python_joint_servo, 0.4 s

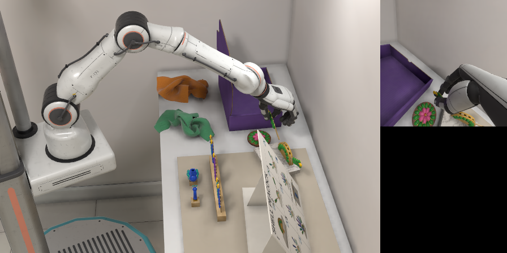R joints 20 39 86 32 28 -47, 777 -159 116, 2 18 -98, 99 -14 -1, 16, tips 30 53 177, 31 78 176, 6 102 178, -17 103 172, -39 106 155. Torso joints 538. Base. Camera -169 -1510 1440, 32 70 -64, 90 -44 -3
arm.servo_j([0.344, 0.688, 1.501, 0.556, 0.493, -0.822])
arm.gripper.move(0.016)
arm.move_thumb(0.030, 0.053, 0.177)
arm.move_index(0.031, 0.078, 0.176)
arm.move_middle(0.006, 0.102, 0.178)
arm.move_ring(-0.017, 0.103, 0.172)
arm.move_little(-0.039, 0.106, 0.155)
torso.move(0.538)
base.move(0.000, 0.000, 0.000)

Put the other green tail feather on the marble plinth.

arm.servo_j([0.345, 0.685, 1.508, 0.562, 0.483, -0.829])
arm.gripper.move(0.001)
arm.move_thumb(0.032, 0.072, 0.171)
arm.move_index(0.029, 0.063, 0.170)
